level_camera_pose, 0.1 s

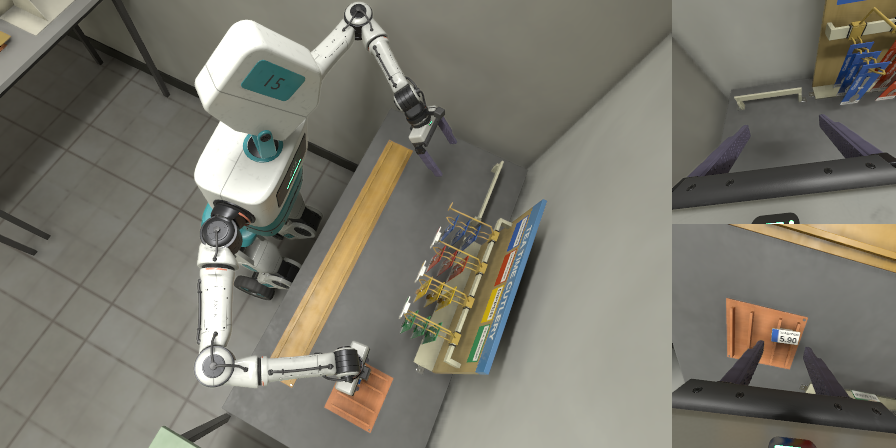R 137 1234 -7, 23 97 -10, 38 0 93, 73. L 419 1096 661, 64 71 -31, -44 0 -90, 128. Base. Camera 1311, 5 93 35, 100 -5 0
R534809248523597490538500593073 L605774415564571469456500410128 B500500500

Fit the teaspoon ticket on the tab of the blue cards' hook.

R534810248524597490537500593073
